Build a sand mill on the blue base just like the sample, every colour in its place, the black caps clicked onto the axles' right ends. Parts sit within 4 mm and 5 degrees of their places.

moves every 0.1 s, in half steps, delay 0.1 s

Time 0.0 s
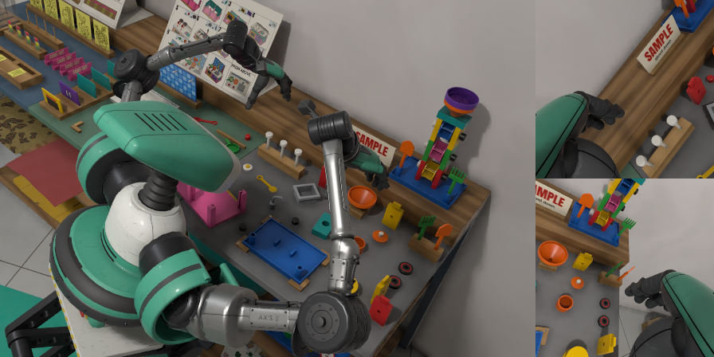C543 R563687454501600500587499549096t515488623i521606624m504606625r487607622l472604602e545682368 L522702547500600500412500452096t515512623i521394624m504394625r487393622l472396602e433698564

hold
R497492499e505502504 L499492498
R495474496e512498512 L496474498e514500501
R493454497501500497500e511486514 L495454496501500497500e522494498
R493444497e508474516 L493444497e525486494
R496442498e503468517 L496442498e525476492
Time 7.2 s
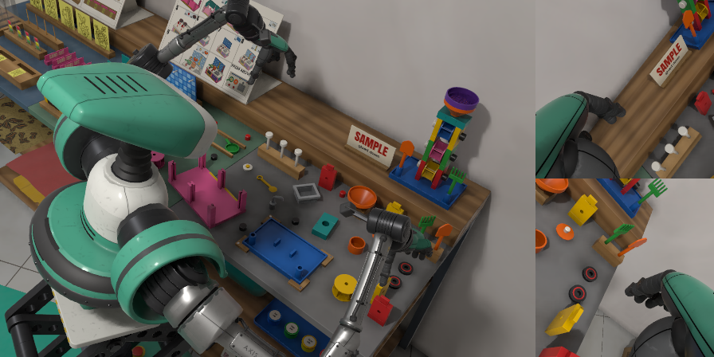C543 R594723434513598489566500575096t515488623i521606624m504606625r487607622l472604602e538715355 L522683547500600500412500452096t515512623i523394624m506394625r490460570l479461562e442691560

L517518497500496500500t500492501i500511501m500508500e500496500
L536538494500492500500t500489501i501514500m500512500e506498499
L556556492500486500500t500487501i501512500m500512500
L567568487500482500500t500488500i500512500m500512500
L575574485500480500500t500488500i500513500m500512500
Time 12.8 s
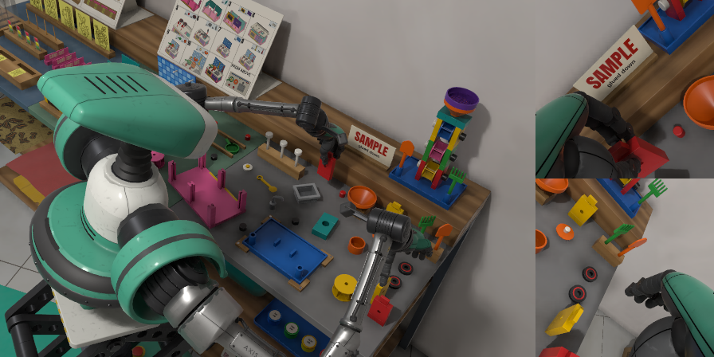C543 R594723434513598489566500575096t515488623i521606624m504606625r487607622l472604602e538715355 L563731526500600501418501442009t516464624i524440625m506441625r490458556l478458551e467705547

L442474409498568501500
L442484409498568501500
L441496407499568503500
L441506407499570503500
L442520409498570501500
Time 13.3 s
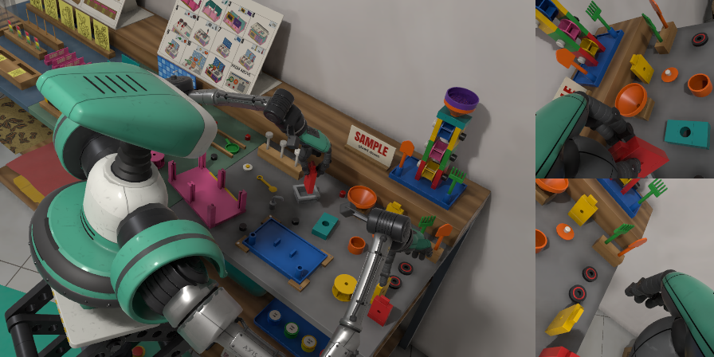C543 R594723434513598489566500575096t515488623i521606624m504606625r487607622l472604602e538715355 L550726505501600501400501492009t516464624i524440625m506441625r490458556l478458551e461706551

L445532409498570501500
L448548414498568501500
L452562421498564501500e489530497
L463564443498552501500
L476556463498538501500
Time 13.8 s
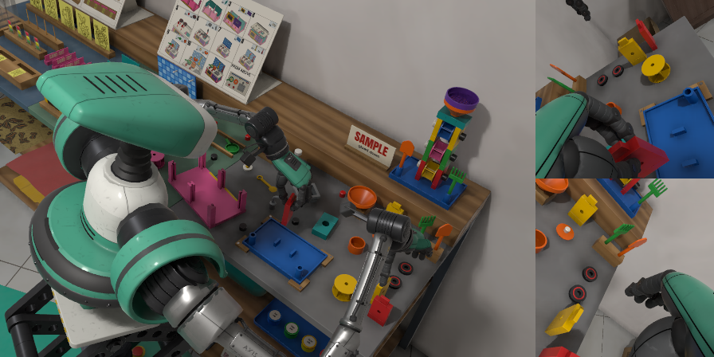C543 R594723434513598489566500575096t515488623i521606624m504606625r487607622l472604602e538715355 L536735483501600501413501550009t516464624i524440625m506441625r490458556l478458551e457713551

L489536481498520501500
hold
hold
hold
L498502501
L497506499499502498500
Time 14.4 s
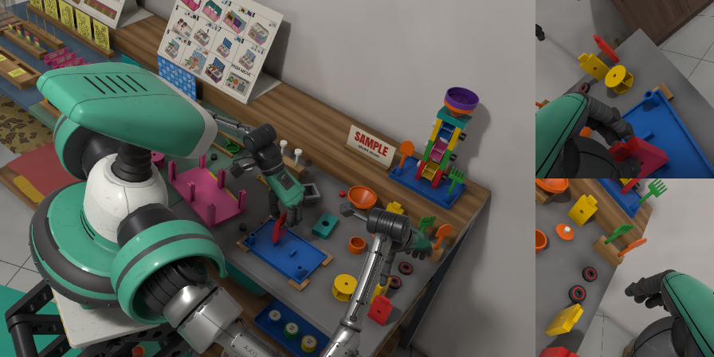C543 R594723434513598489566500575096t515488623i521606624m504606625r487607622l472604602e538715355 L533743478501600500423501564009t516464624i524440625m506441625r490458556l478458551e456716550

L496510500500504496500
L496510500501506495500
L496510500
L497510499
L497512499499502498500
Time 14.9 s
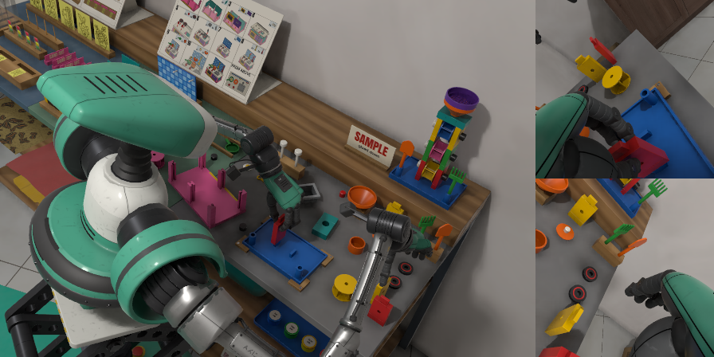C543 R594723434513598489566500575096t515488623i521606624m504606625r487607622l472604602e538715355 L532745478504600500426503567009t516464624i524440625m506441625r490458556l478458551e454717551

L498510501
L500510500
L500510500
L499512498
L500512500
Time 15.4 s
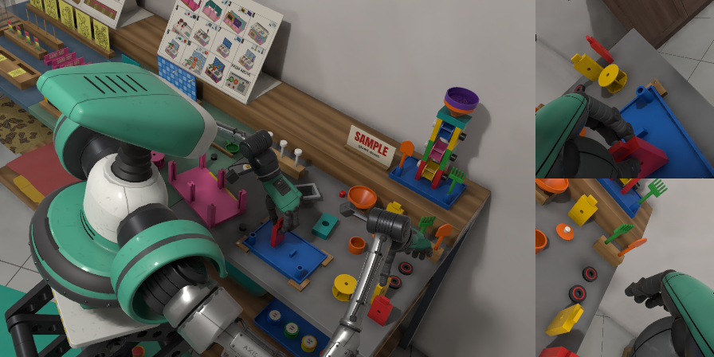C543 R594723434513598489566500575096t515488623i521606624m504606625r487607622l472604602e538715355 L532748478504600500426504567009t516464624i524440625m506441625r490458556l478458551e453719551

L500510500
L500510500
L497508499
L497506499
L500500500
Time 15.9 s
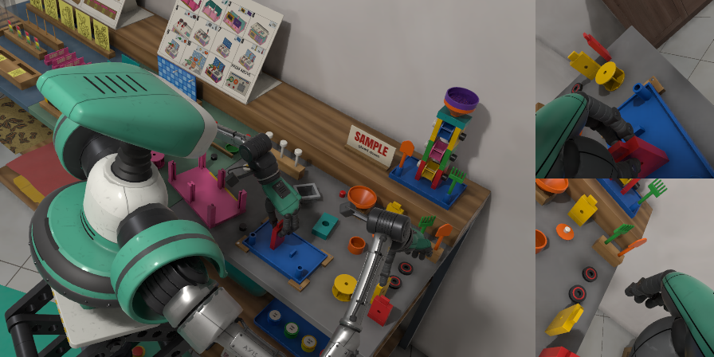C543 R594722434513598489566500575096t515488623i521606624m504606625r487607622l472604602e538715355 L532750478505600500426504567009t515464624i524440625m506441625r490458556l478458551e452720551

hold
hold
hold
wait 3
Ri501500500r500495501
Rm501500500r500472499l501485506
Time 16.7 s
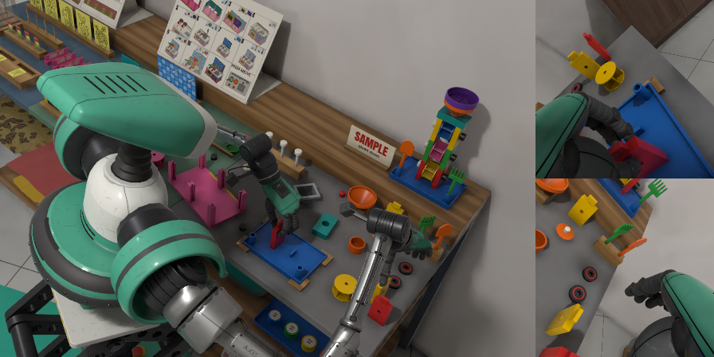C543 R594723434513598489566500575096t515488623i521606624m504606625r487607622l472604602e538715355 L532750478504600500426504567009t515464624i524440625m506441625r490458556l478458551e453720551

Ri502500500m502500500r501441477l505454502
Rr502443452l507438477
Rr504470449l505456453
Rl502485462
Rl500501480
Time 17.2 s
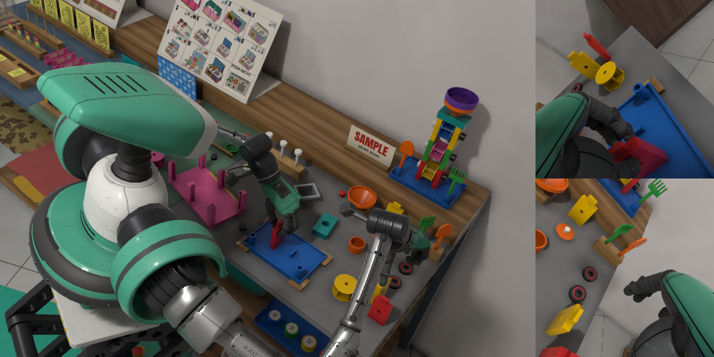C543 R594723434513598489566500575096t515488623i523606624m506606625r490540571l478537571e538715355 L532750478504600500426504567009t515464624i524440625m506441625r490458556l478458551e453720551

Rl500500495
R498506497501500502500t500504501i500493501m500496500l501500497 Lt501487496i498506498m500507497
R493526485506498506500t500510501i500487501m500490500 Lt500498500i500501500m500501500
R489548474509498511500t500511501i501486500m500488500 L499500498t500501500i500499500m500499500
R485568464512498516500t500513500i501489500m500488500 Lt500501500i501498500m500498500
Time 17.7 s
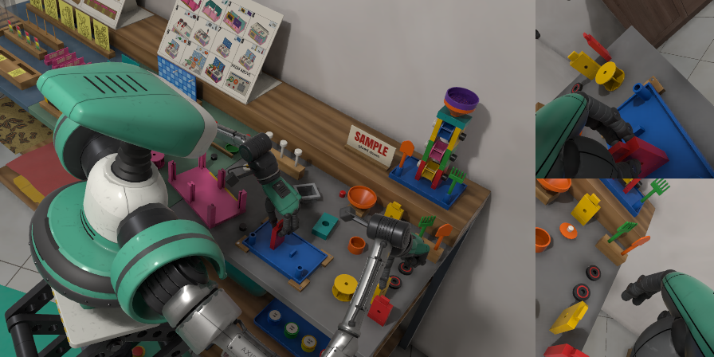C543 R593726432511599491565500576087t515495624i523595625m506599625r490540566l479539560e536716353 L532750478504600499426504567011t515465625i524439625m506440626r490458556l478458551e453720551

R487572466515498517500t500512500i500488500m500488500 Lt500501500i500498500m500498500
R492562475512498512500t500512500i500487500m500488500 Lt500502500i500498500m500498500
R494542487507498508500t500513500i500488500m500488500 L500490500t500504500i500497500m500497500
R498522497t500511500i500488500m500488500 L500468500i500499500r500500501l500500501
Rt500510500i500495500m500488500 L498448501t500503500r500500503l501502504
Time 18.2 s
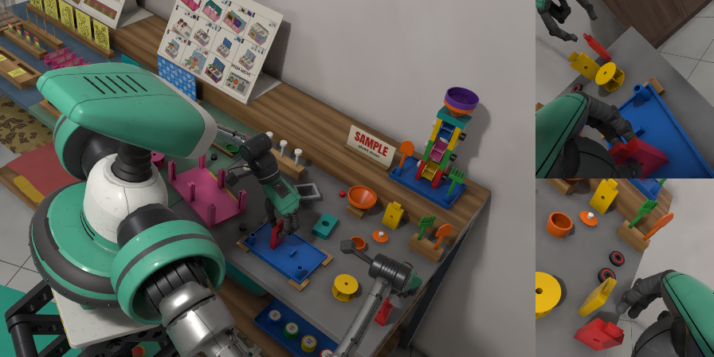C543 R591741426500600500564500577047t515515624i524575625m506579625r490540566l479539560e527715342 L532749478504600500426504567018t515469625i524436625m506436626r490458556l478458551e453720551

Rt500509500i500495500m500495500 L499438503500498500500r500501503l500501503
Rt500503500m500495500 L493432511503494501500r500502506l501502505
Rt500503500 L484422531504486500500r500500504l500500503
Rt500504499i500497499m500496499r500500499l500500499 L473420552506478499500i500499500r500500504l500500503
Rt500501500i499500500m501499500l500500499 L463426571508474498500l500500502
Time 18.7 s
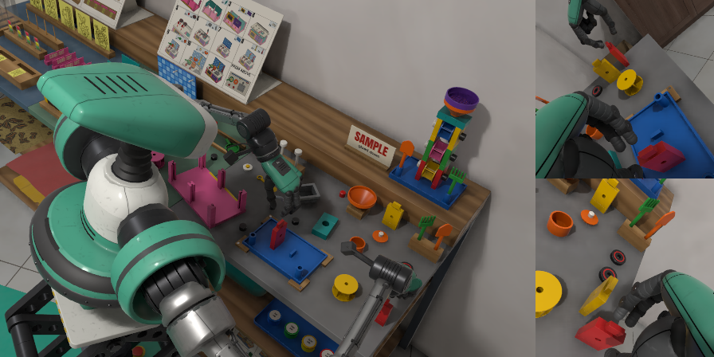C543 R591741426500600500564500577030t515524624i524568625m506569625r490540566l479539560e527715341 L530731482505600502422503562020t515471625i524436625m506435626r490459563l478460557e454713552

Rt500501500i500501500l500499500 L455436583509470499500r500500502
Rl500500501 L449448594509468499500r500500502
L448460599509468499500l501500501e411462526
L447472602509468499500r500501501e402464519
L446478605512468500500
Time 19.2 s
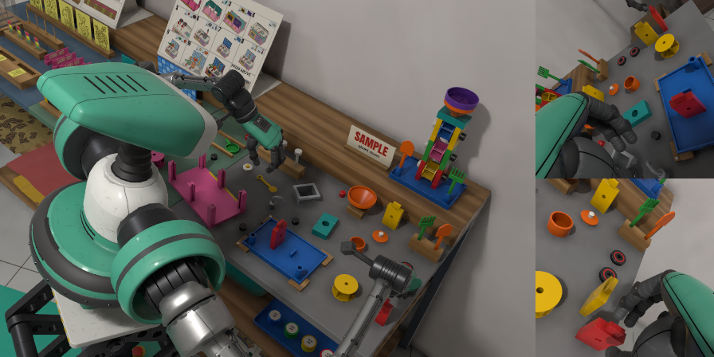C543 R591741426500600500564500577028t515526624i524568625m507568625r490540566l479539560e527715341 L518718505505599511408500539021t515471625i524435625m506435626r490459566l478460559e437703560

L445486603512468500500l500501501
L445494603509468499500
L446500605509468499500
L445506606509470499500
L445512603509472499500
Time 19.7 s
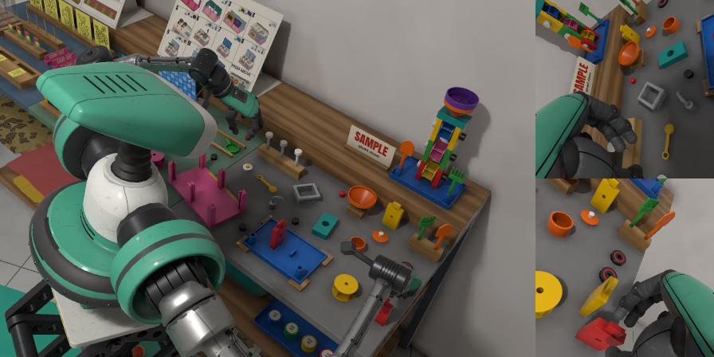C543 R591741426500600500564500577028t515526624i524569625m507568625r490540566l479539560e527715341 L504716532502598521401499511021t515471625i524435625m506435626r490460566l478461560e409695560

L450514595509474499500
L459516576509480499500
L473514552506486499500
L487508524
L496502509
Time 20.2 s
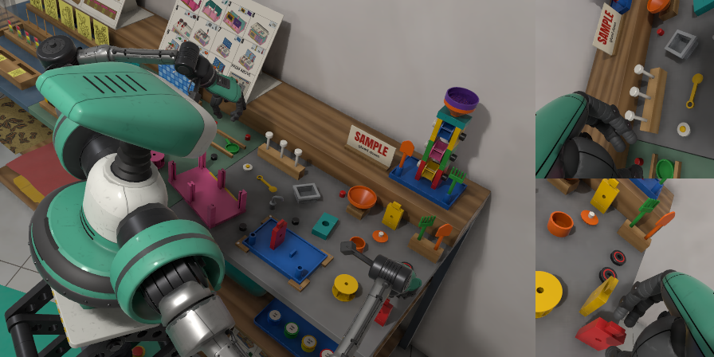C543 R591741426500600500564500577028t515526624i524569625m507568625r490540566l479539560e527715341 L494720551498596526400500493021t515471625i524435625m506435626r490460566l478461560e389686552

hold
L500500500
R501504502
R508516509
R512530512
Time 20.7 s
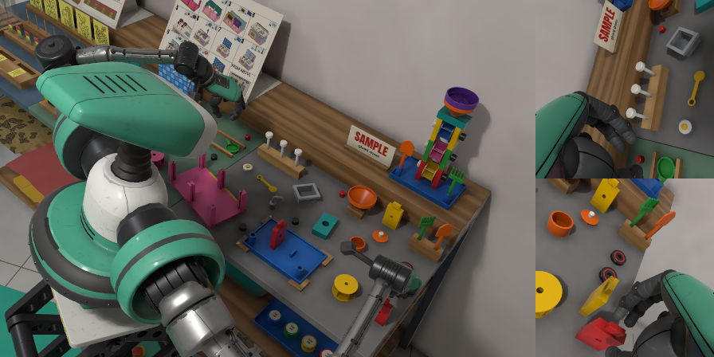C543 R591742427500600500564500577028t515526624i524568625m507568625r490540566l479539560e527715342 L494720552498596526400500493021t515471625i524435625m506435626r490460566l478461560e388686551

R508538509
R505538504
R501530502
R500520500
R499510498
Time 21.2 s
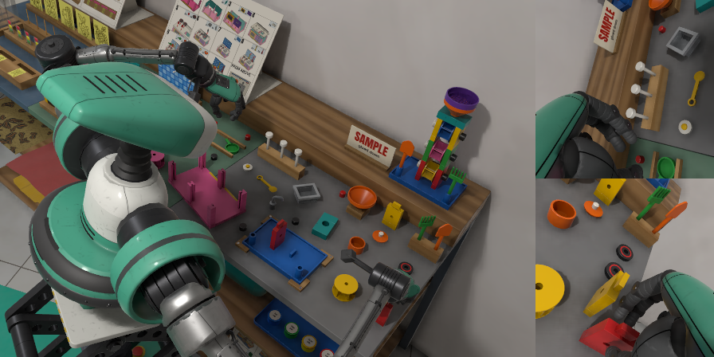C543 R593750428500600500564500577028t515526624i524569625m507568625r490540566l479539560e527719344 L494720552498596526400500493021t515471625i524435625m506435626r490460566l478461560e388686551

hold
hold
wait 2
Rt500504500i500496500m500495500
R498498501t500505500
Ri500496500m500495500
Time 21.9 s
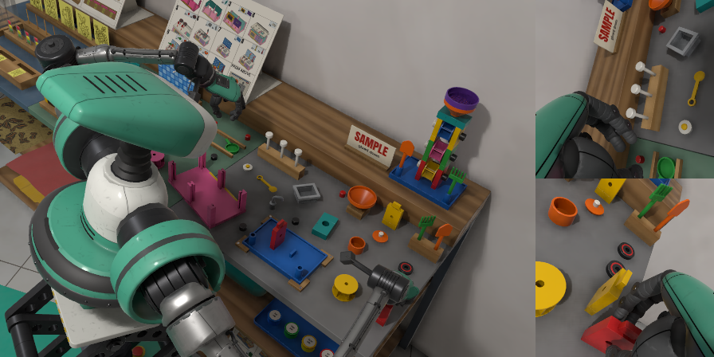C543 R593751428500600500564500577023t515528624i524566625m507566625r490540566l479539560e527719343 L494720552498596526400500493021t515471625i524435625m506435626r490460566l478461560e388686551

Rt500504500i500496500m500495500
Rt500504500i500496500m500495500
Rt500504500i500495500m500494500
Rt500504500i500495500m500494500
Rt499499500i500495500m499500499
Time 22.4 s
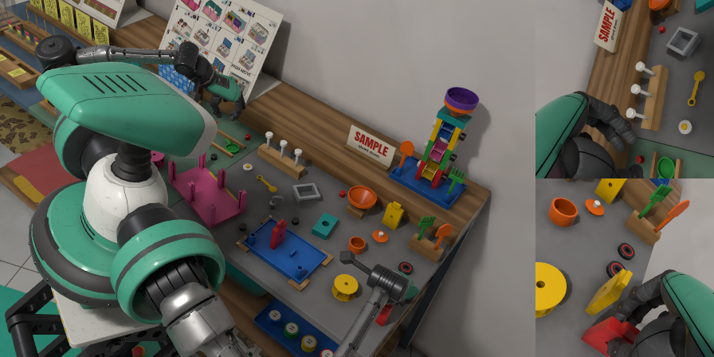C543 R592751428500600500564500577012t516533625i524560625m507559626r490540566l479539560e527719343 L494720552498596526400500493021t515471625i524435625m506435626r490460566l478461560e388686551

R499500498t500504499i499499500m499497499l500500499
Rt501513496i499497498m499494497r500500499l500500498
Rt502521493i498493497m500490496r500500497l501500497
Rt502523491i498491496m499489494
Rt502521492i498490496r500500497l501501497
